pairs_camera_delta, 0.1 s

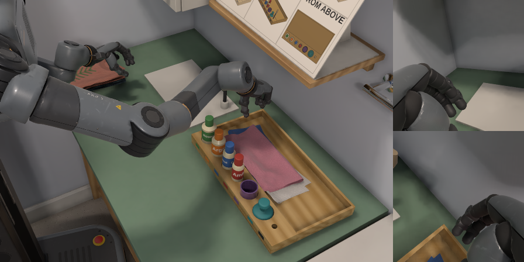R 172 -71 1361, 4 70 72, 71 -53 47, 46, tips 17 15 123, 26 78 125, 6 77 124, -13 40 66. L -226 -207 1461, 54 53 66, -21 84 -50, 30, tips 17 -23 124, 26 -70 125, 6 -71 124, -13 -40 67. Camera 991, -1 -72 -69

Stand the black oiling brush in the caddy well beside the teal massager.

R: position x=-17 y=-22 z=+27 rotation rx=+0.1 ry=+0.0 rz=-0.1 thumb thumb_x=+0 thumb_y=+0 thumb_z=+0 index index_x=+0 index_y=+0 index_z=+0 middle middle_x=+0 middle_y=+0 middle_z=+0 ring ring_x=+0 ring_y=+0 ring_z=+0 | L: position x=+0 y=+0 z=+0 grip=+1 thumb thumb_x=+0 thumb_y=+1 thumb_z=+0 index index_x=+0 index_y=+0 index_z=+0 middle middle_x=+0 middle_y=-1 middle_z=+0 ring ring_x=+0 ring_y=+0 ring_z=+0
